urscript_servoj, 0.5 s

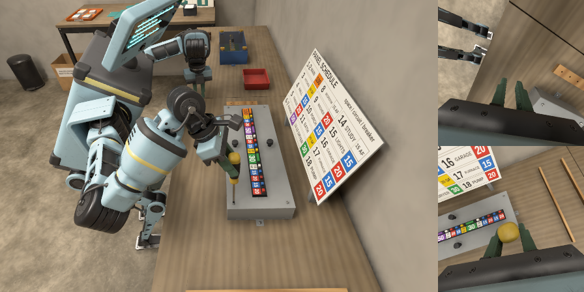R joints 131 86 -55 109 86 -106 35, 442 -521 1089, 48 -13 -87, -27 -96 0, 33. L joints 131 17 -74 110 104 -104 -167, 400 27 972, -1 1 -100, 99 13 0, 20. Torso joints 311. Base. Camera 349 -949 1565, 10 73 -68, 99 -15 -2
servoj([2.2783, 1.4996, -0.9626, 1.8946, 1.4976, -1.8489, 0.6039]) # right
rq_move(180) # right
servoj([2.2940, 0.2976, -1.2988, 1.9188, 1.8188, -1.8236, -2.9068]) # left
rq_move(210) # left
set_torso([0.311])
set_base([0.000, 0.000, 0.0000])

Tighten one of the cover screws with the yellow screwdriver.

servoj([2.3577, 1.4735, -1.0830, 1.9231, 1.4230, -1.8987, 0.8419]) # right
rq_move(203) # right
servoj([2.2889, 0.2959, -1.3035, 1.9157, 1.8139, -1.8207, -2.9099]) # left
set_torso([0.314])
set_base([0.000, 0.000, -0.0001])
